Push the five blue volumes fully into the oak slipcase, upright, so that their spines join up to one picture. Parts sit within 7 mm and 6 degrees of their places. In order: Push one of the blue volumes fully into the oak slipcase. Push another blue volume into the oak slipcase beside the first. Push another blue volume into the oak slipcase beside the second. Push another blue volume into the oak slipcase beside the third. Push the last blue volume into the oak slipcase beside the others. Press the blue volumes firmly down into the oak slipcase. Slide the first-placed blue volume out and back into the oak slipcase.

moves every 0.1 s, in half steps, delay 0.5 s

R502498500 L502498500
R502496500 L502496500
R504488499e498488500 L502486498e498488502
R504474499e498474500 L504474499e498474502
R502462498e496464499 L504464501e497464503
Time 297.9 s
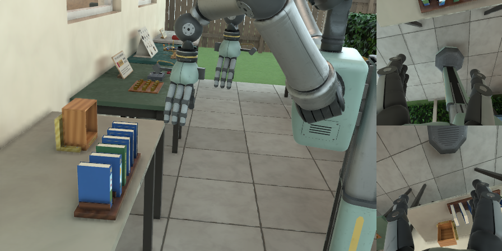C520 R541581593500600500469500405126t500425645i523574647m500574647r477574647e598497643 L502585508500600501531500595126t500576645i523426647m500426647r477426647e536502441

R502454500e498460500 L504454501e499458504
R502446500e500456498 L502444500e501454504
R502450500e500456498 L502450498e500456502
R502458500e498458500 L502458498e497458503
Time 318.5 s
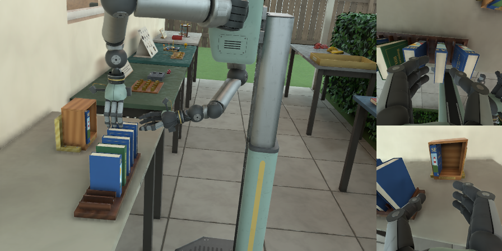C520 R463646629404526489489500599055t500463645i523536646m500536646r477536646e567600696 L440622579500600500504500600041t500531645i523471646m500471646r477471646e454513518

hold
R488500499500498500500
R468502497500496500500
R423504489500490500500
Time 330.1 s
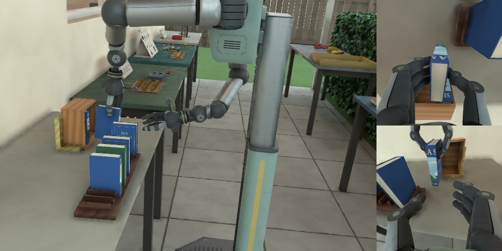C520 R464646629404526489489500599055t500463645i523536647m500536647r477536647e568599697 L427631626490600500492499400022t500520644i523480646m500480646r477480646e446525560

hold
L500496498500500502500
hold
hold
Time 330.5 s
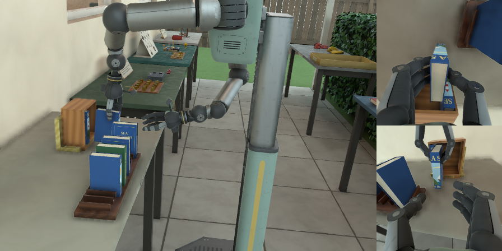C520 R464646629404526489489500599055t500463645i523536647m500536647r477536647e568599697 L426635627491600501494500400022t500520643i523480646m500480646r477480646e446530562

hold
hold
hold
L503496497
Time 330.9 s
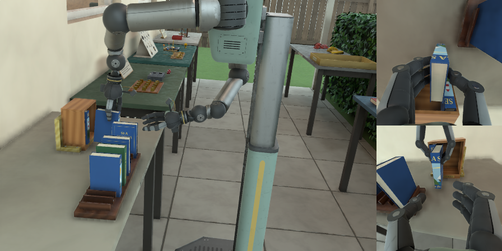C520 R464646629404526489489500599055t500463645i523536647m500536647r477536647e568599697 L426635627490599500494500400022t500520643i523480646m500480646r477480646e446530563

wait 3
L502498498502500500500
R498498500 L501498496504500501500
R481498502 L497498493506502499500
R462498504 L490498492506504499500
R441498509 L483498494
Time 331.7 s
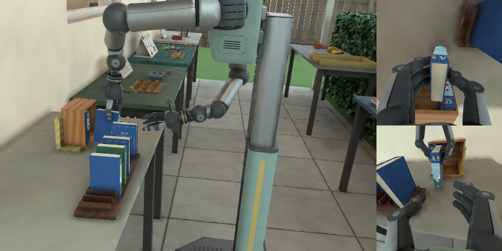C520 R464646629404526489489500599055t500463645i523536647m500536647r477536647e568599697 L426634627490599500494500400022t500520643i523480646m500480646r477480646e446530562

R426498512e449508501 L478498497504500501500
R419498513e442508501 L480496500t500475488r500516494
R419498515e445508500 L482496500
R428498512e451506497 L487498501
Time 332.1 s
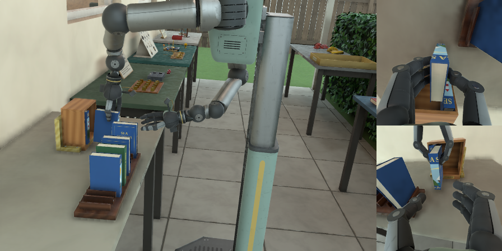C520 R462646630404526489489500599055t500463645i523536647m500536647r477536647e567600697 L425635626490599504493503400022t500520643i523480646m500480646r477480646e446530560

R441496509e458504497 L490500500
R460496505 L488500499498500498500
R474498504 L484498500499500494500t500481492i500511497m500512496r500512496
R477498503 L478494499500500490500t500493498i500504499m500504499r500504499
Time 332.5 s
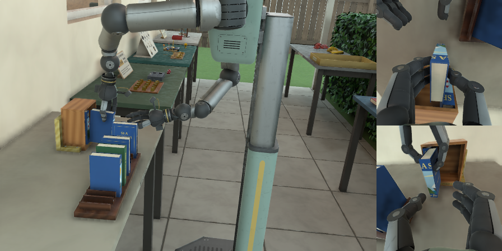C520 R445646632404526489489500599055t500463645i523536647m500536647r477536647e557602696 L420635626490599506492505400022t500520644i523480646m500480646r477480646e446530558

R471498502 L476494499499500487500t500501500i500499500m500499500r500499500
R478500499 L482496498
R488500499 L490498498500500498500t500501500i500499500m500499500r500499500
R494498501 Lr500499500
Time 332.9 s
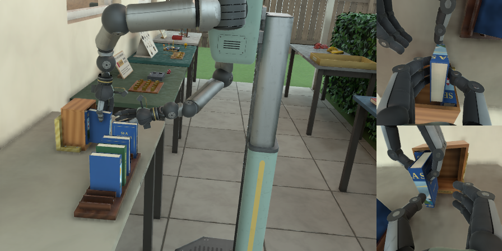C520 R432646634404526489489500599055t500463645i523536647m500536647r477536647e548603696 L416635626493600505492505400022t500520644i523480646m500480646r477480646e446530561

R494496501 L500496498500500500500t500502500i500497500m500497500r500497500
R481496504t500500499 L502498498t500507500i500494500m500493500r500493500
R462496506 Lt500509500i500494500
R449496507 Lt500507500
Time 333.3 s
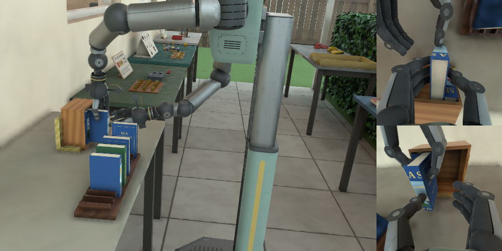C520 R428646634404526489489500599055t500463645i523536647m500536647r477536647e545603695 L413634626499600505492505400026t500522644i523478646m500478646r477478646e446530564

R443498506e457498490 L500496500t500504500
R443496506t500502500e455498490 L504480499t500501500
R447496507e458498488 L509462498t500501500
R456496506t500503500 L511442496t500500501
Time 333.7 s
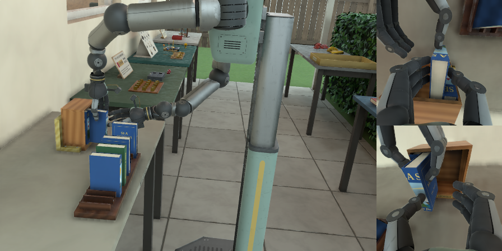C520 R425646635404526489488500599057t500462645i523536647m500536647r477536647e544603695 L413634626499600505492505400033t500525644i523475646m500474646r477474646e446530564

R462496504 L513434495
R473498502 L525448481
R482500500 L541472464498498500500
R484498498t500503501 L561492440497498497500
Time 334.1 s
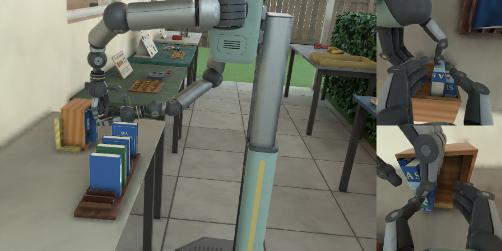C520 R414646636404526488488500599057t500461644i523536647m500536647r477536647e536603693 L413632626499600505492505400041t500530644i523472646m500471646r477471646e446529564

R485496495 L575506421497498497500e503496423
R484496490 L583512412495496497500
R486498491 L581512416i500499501
R493496494t500499502 L562508434497498497500
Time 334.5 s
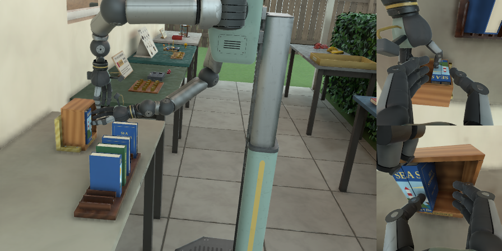C520 R408646636404526488488500599056t500462644i523536647m500536647r477536647e531602691 L417620623498600505493505400041t500530645i523472646m500471646r477471646e445522558

R507496497t500497502 L540506458497498497500
R528498496t500496502 L521502480
R550498495t500497501e530500503
R569498493t500498500e539500509
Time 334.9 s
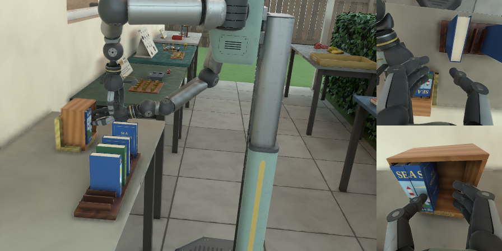C520 R408646635404526487487500599051t500467644i523536647m500536647r477536647e530603691 L436621604499600502495502400041t500530645i523471646m500471646r477471646e448522537

R576498490t500499499e545502508 L506498501
R587500487e552502506
R594498484e558500505
R599500481e561498503
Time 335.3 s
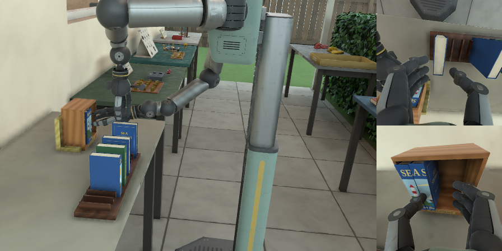C520 R411646634404526489488500599054t500464646i523536647m500536647r477536647e532603690 L441623598501600500496500400041t500530645i523470647m500471646r477471646e449523531

R598500483e559496501
R600500482e560494499
R598500483e558494499
R588500483e550492497
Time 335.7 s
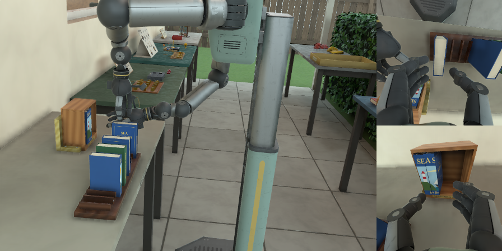C520 R429646631404526489489500599055t500463645i523536647m500536647r477536647e542603693 L441622598501600500496500400041t500530645i523470647m500471646r477471646e449522531

R575500486e542492497
R549500491
R528500494
R513500499
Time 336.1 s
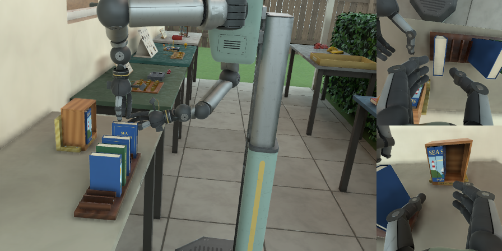C520 R453646627404526489489500599056t500463645i523536647m500536647r477536647e560602694 L441622598501600500496500400041t500530645i523470647m500471646r477471646e449522532

R508500500
hold
hold
hold
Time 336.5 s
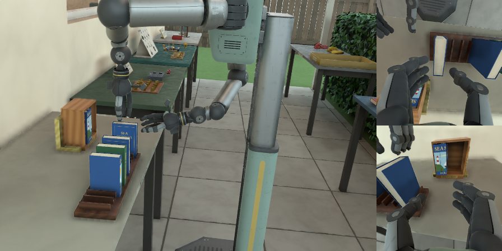C520 R464646625404526489489500599056t500462645i523536647m500536647r477536647e566601693 L441622598501600500496500400041t500530645i523470647m500471646r477471646e449522532

L502506500
L502516502
L502536502
L502552502t500498500i500502500m500501500r500501500
L502554500t500495500i500506500m500505500r500505500
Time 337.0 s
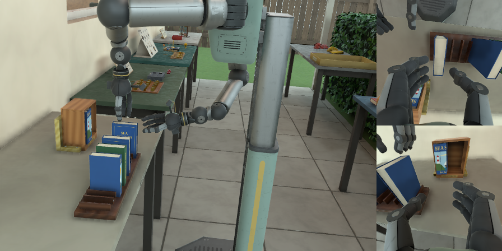C520 R465646625404526489489500599056t500462645i523536647m500536647r477536647e567600693 L441622598501600500496500400041t500530645i523470647m500471646r477471646e449522532

L502544500t500491500i500509500m500508500r500508500
L502526500500500502500t500489500i500511500m500511500r500510500
L502508500t500495500i500506500m500505500r500504500
Lt500500499i500506500m500505500r500504500
